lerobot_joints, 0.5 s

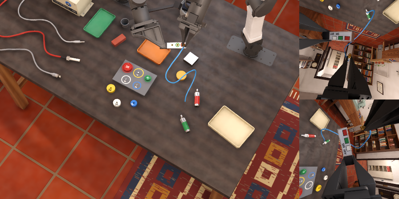R joints 42 -10 106 17 88 98, 360 38 306, 66 64 -40, 39 17 91, 21. L joints 43 5 50 83 120 33, 352 115 360, 77 -3 -64, -1 100 -6, 8. Camera 1154 409 1799, -36 -19 -91, -45 89 -1
{"right_j1.pos": 42.1, "right_j2.pos": -9.9, "right_j3.pos": 106.3, "right_j4.pos": 17.1, "right_j5.pos": 87.9, "right_j6.pos": 97.6, "right_grip.pos": 28, "left_j1.pos": 43.2, "left_j2.pos": 5.2, "left_j3.pos": 49.8, "left_j4.pos": 82.7, "left_j5.pos": 120.2, "left_j6.pos": 33.4, "left_grip.pos": 10}

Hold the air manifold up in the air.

{"right_j1.pos": 42.0, "right_j2.pos": -9.9, "right_j3.pos": 106.5, "right_j4.pos": 17.0, "right_j5.pos": 87.9, "right_j6.pos": 97.6, "right_grip.pos": 15, "left_j1.pos": 44.2, "left_j2.pos": 2.0, "left_j3.pos": 56.5, "left_j4.pos": 78.3, "left_j5.pos": 120.2, "left_j6.pos": 33.2, "left_grip.pos": 0}
